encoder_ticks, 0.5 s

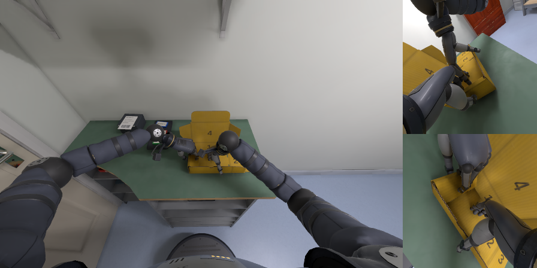R joints 32 22 -45 108 31 -96 29, 458 -85 883, -29 -12 -95, 88 35 -31, 94, tips 15 -8 124, 21 103 125, 4 98 125, -13 100 122, -27 99 105. L joints 61 36 -81 90 103 -48 -55, 490 33 895, 0 -17 -99, 3 99 -17, 15, tips 15 -28 123, 15 -73 125, 6 -45 69, -10 -40 63, -21 -39 57. Torso joints 751. Base. Head -2 47. Camera 125 -4 1463, 68 -3 -73, -4 -100 0
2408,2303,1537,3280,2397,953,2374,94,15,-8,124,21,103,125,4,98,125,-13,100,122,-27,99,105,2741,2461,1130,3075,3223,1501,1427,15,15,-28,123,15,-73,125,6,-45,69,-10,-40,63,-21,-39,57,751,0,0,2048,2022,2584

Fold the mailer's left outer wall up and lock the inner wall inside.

2410,2295,1531,3248,2410,946,2366,76,16,6,126,21,94,127,4,95,125,-13,94,122,-27,96,107,2734,2460,1135,3060,3236,1495,1409,0,15,-30,123,16,-65,124,6,-43,71,-10,-40,63,-21,-39,58,750,0,0,2048,2021,2584
